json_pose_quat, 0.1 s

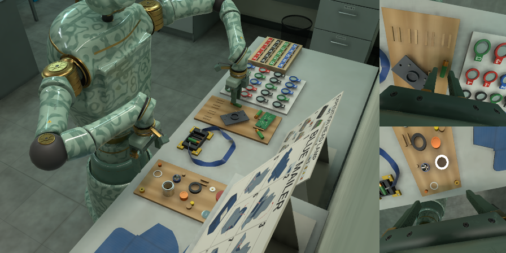R 349 -214 130, -1 0 -100, 1 -100 0, 110. L 441 291 53, 0 0 -100, 9 100 0, 26. Base. Camera 898 -881 1049, -37 63 -68, 87 49 -2
{"right": {"position": [0.349, -0.214, 0.130], "rotation": [0.001, 1.000, 0.003, -0.003], "gripper": 0.110}, "left": {"position": [0.441, 0.291, 0.053], "rotation": [0.002, -0.046, -0.999, 0.001], "gripper": 0.026}, "base": [0.000, 0.000, 0.000]}

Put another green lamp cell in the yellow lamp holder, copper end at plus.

{"left": {"position": [0.441, 0.295, 0.051], "rotation": [-0.001, -0.049, -0.999, 0.000]}}
